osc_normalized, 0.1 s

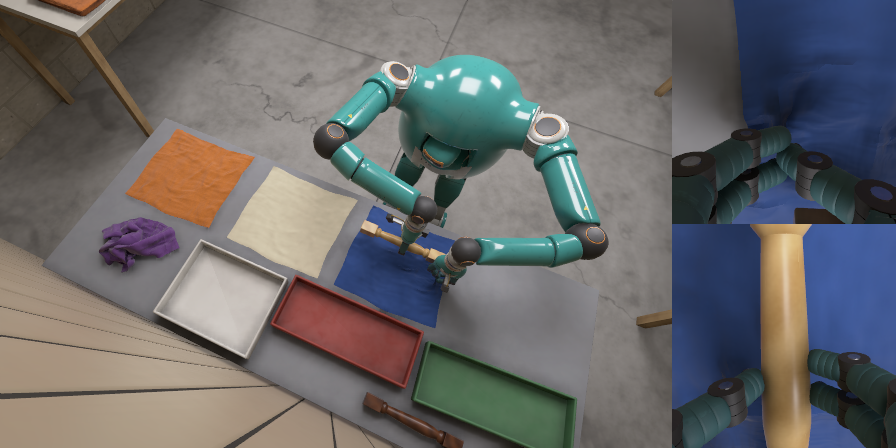R 447 -14 75, 0 -1 -100, -100 0 0, 24, tips 0 -20 144, 12 21 145, -12 22 146. L 497 126 46, -1 0 -100, -1 -100 0, 0, tips 0 4 145, 12 -4 146, -12 -5 146. Base. Camera 922 -72 1116, -39 -15 -91, -40 92 2

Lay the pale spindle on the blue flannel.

[0.002, -0.003, -0.001, 0.000, 0.000, 0.000, 0.85, 0.000, 0.000, 0.000, 0.000, 0.000, 0.000, 0.000, 0.000, 0.000, -0.001, -0.006, -0.021, 0.000, 0.000, 0.000, 1.00, 0.000, 0.000, 0.000, 0.000, 0.000, 0.000, 0.000, 0.000, 0.000, 0.000, 0.000, 0.000]
